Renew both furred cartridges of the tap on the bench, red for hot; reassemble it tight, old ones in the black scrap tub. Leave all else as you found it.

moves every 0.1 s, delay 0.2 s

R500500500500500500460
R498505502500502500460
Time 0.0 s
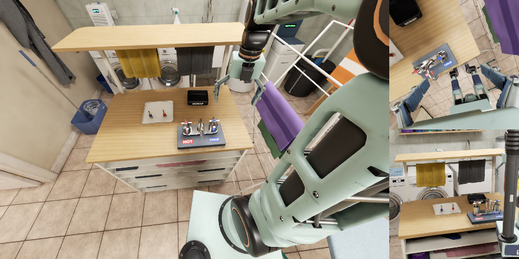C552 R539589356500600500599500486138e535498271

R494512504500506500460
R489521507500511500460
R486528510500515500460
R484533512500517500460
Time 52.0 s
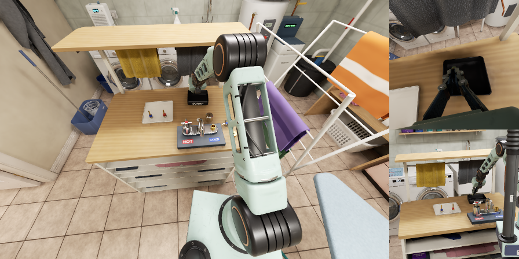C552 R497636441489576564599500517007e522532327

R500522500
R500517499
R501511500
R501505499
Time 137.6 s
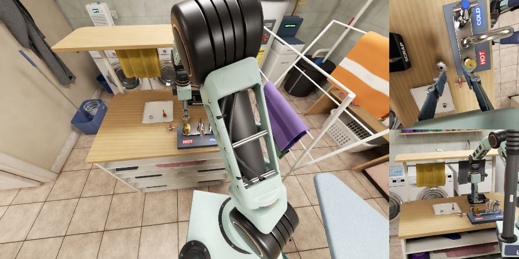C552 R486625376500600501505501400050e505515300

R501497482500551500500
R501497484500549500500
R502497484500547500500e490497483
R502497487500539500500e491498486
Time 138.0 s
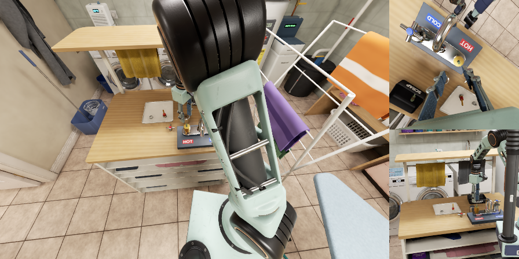C552 R487624369500600500436500423050e502512293

R501498490499528500500e491501490
R500500496499515500500
hold
R500500500
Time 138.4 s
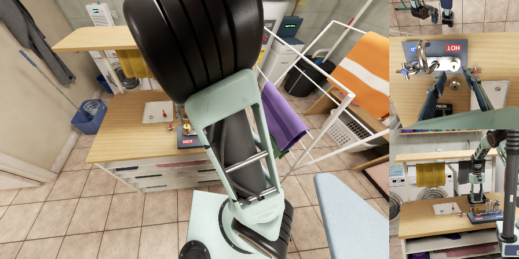C552 R487622363499600500404499472050e498511287

hold
R500501500
R501508500e492504501
R501517500e486509503
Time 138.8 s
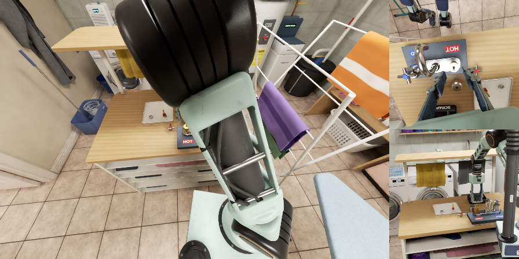C552 R487622363500600500403499476050e498511286

R501525500
R500528500
R501526501
R500522500
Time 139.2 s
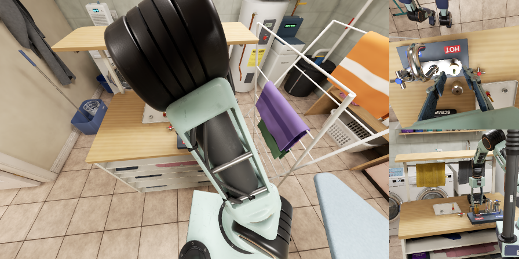C552 R488630363500600500403500476050e493514288

R500512500
hold
hold
R500499500500500500460
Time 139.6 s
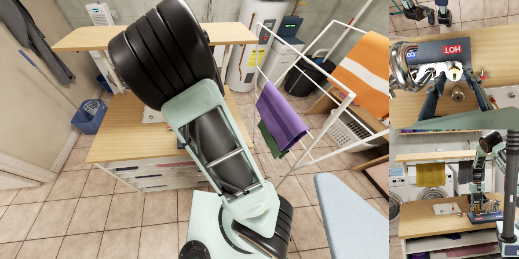C552 R488638363500600500403500476050e491517292

R500499500500500500460
R500500500500500500460
R500500500500500500461
R501500500
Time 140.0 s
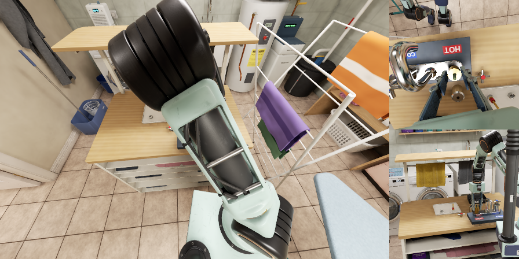C552 R487638363499600500403499475036e491517292

hold
hold
hold
R500500500500475499500
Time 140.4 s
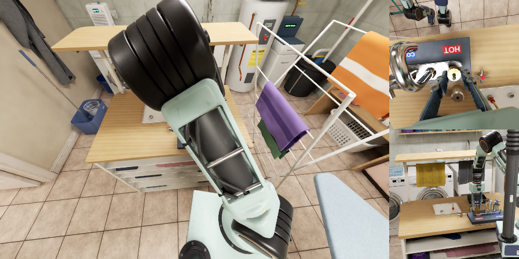C552 R488638363499600500403499475035e491517292

R500500500500450499500
R500500500500441500500
R500500500500441500500
R500500500500439500500
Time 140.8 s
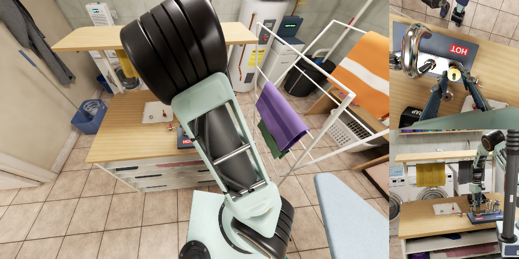C552 R487638363500600500425500434035e494516293

R500500500500441500500
R500500500500441500500
R500500501500439500500
R500500501500440500500
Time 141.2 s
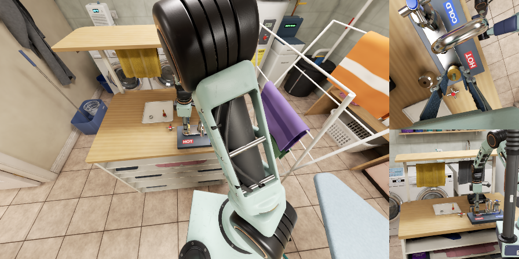C552 R487638363500600500504500400035e501513296

R500500501500441500500
R500500501500441500500
R500500501500440500500
R500500501500440500500
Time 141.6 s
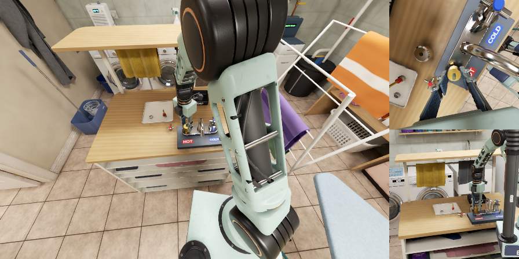C552 R487638363500600500581500441035e508512299

R500500501500441500500
R500500501500441500500
R500501501500440499500
R500501501500440499500
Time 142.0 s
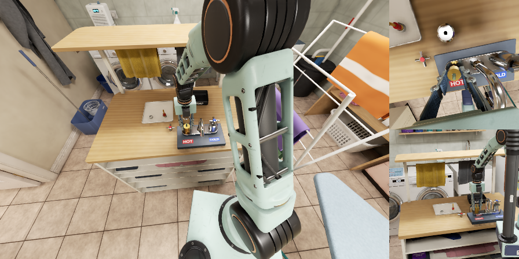C552 R487638363500600500599500516035e515511301

R500501501500441499500e510501506
R500501501500440500500
R500501500500439500500
R500501500500440500500
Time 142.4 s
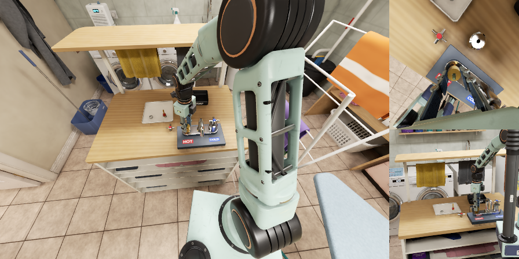C552 R487638363500600500550500587035e520512304

R500501500500441500500
R500501500500440500500
R500501500500441500500
R500501500500441500500
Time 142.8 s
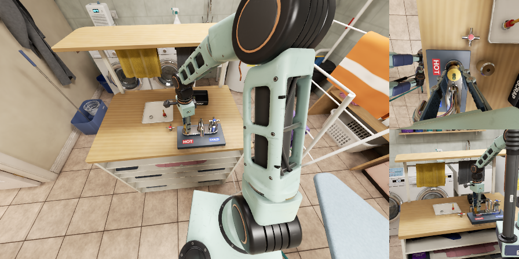C552 R487638363500600500452500588035e527513307

R500501500500439500500
R500500500500439500500e514505507
R500499500500445500500
R500499500500465500500
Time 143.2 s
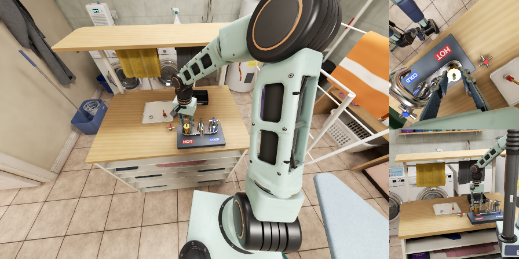C552 R487637363500600500402500517035e534515311

R500499500500487500500
hold
hold
R500499500500500500511
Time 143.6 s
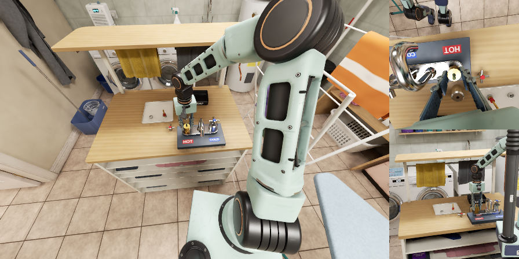C552 R487637363500600500403500475035e537516312

hold
R500499500
hold
R500501500500514500500
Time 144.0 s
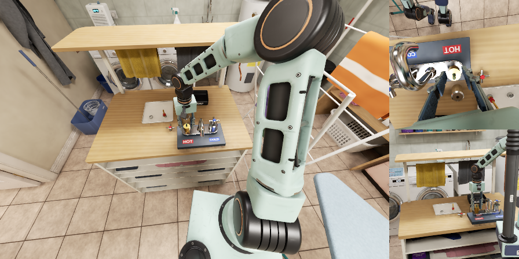C552 R487637363500600500403500475046e537516312

R500501500500538500500
R500501499500554500500
R500501499500558500500
R500500500500560500500
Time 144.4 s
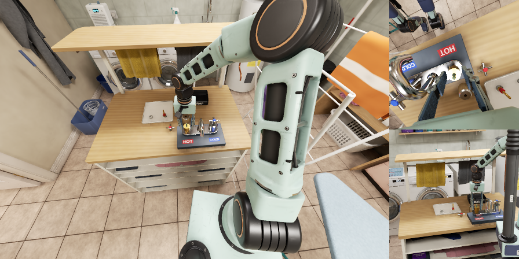C552 R487637363500600500400500501046e535515311

R500500500500559500500
R500500500500559500500
R500500500500560500500
R500500501500560500500
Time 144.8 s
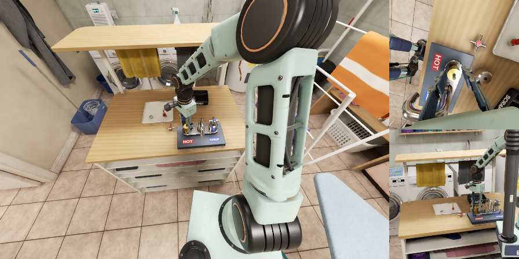C552 R487637363500600500447500585046e529513308

R500500501500560500500
R500500500500560500500
R500500500500560500500
R500500500500560500500
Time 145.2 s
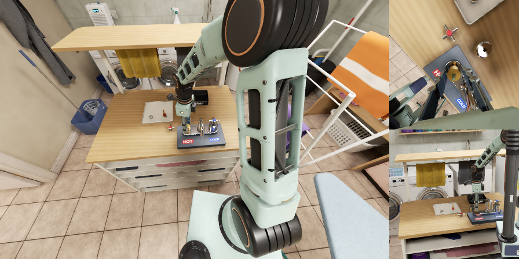C552 R487638363500600500522500598046e522512305

R500500500500560500500
R500500499500560500500
R500500499500559500500
R500500500500560500500
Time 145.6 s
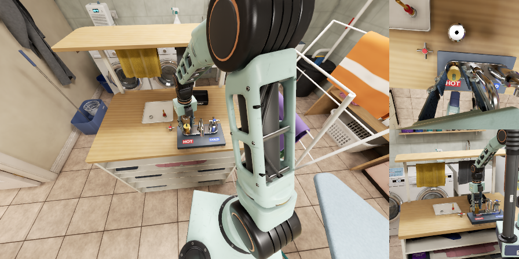C552 R487638363500600500590500543046e517512302

R500500500500559500500e483501493
R500500500500559500500
R500500500500560500500
R500500500500560500500
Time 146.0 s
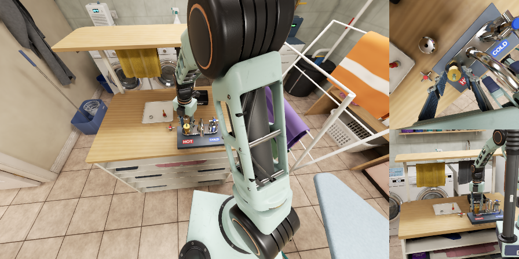C552 R487638363500600500585500447046e510512299

R500500500500560500500
R500500500500560500500
R500500500500560500500
R500500500500560500500
